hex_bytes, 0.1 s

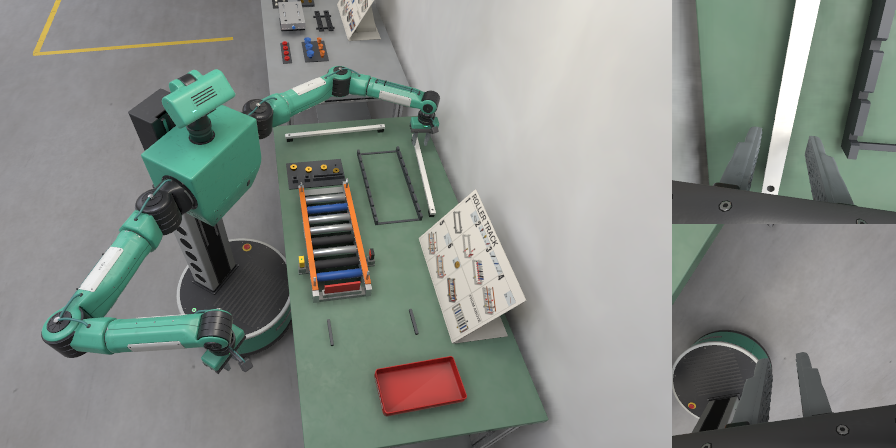R -247 1157 414, 0 100 0, -51 0 -86, 22. L 402 1273 1423, 0 100 0, -100 0 -5, 40. Base. Camera 1350, 2 80 61, 100 -3 0

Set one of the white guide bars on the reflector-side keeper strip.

800800800800800800CBD90A7FD813800800800A2C800800800
